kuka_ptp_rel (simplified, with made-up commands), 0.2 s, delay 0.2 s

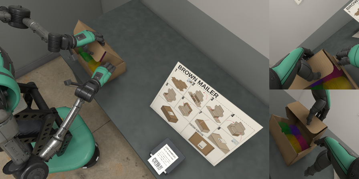R joints -15 33 -9 126 37 -39 -9, 418 -141 952, 35 22 -91, 77 48 42, 96, tips 15 -12 123, 21 104 125, 4 106 125, -13 107 121, -28 105 102. L joints 49 20 -74 115 -6 -94 73, 457 -33 1040, 38 3 -93, -93 1 -38, 56, tips 15 -12 124, 21 -84 125, 4 -84 125, -13 -83 122, -28 -80 109. Torso joints 375. Base. Camera 198 -655 1794, 31 38 -87, 79 -61 2

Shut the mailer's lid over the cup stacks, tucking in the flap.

R: PTP_REL {A1 5.85, A2 6.88, A3 -2.66, A4 -6.48, A5 13.19, A6 1.89, A7 -7.64}
L: PTP_REL {A1 -0.14, A2 0.25, A3 -0.13, A4 0.12, A5 -0.25, A6 0.24, A7 0.29}
L: GRIP(45.3)
L: SET_thumb({thumb_x 0.8, thumb_y -9.5, thumb_z -1.4})
L: SET_index({index_x 0.0, index_y 7.2, index_z 0.7})
L: SET_middle({middle_x 0.0, middle_y 2.0, middle_z -0.4})
L: SET_ring({ring_x 0.0, ring_y 1.0, ring_z -0.5})
L: SET_little({little_x 0.4, little_y -1.2, little_z -0.2})
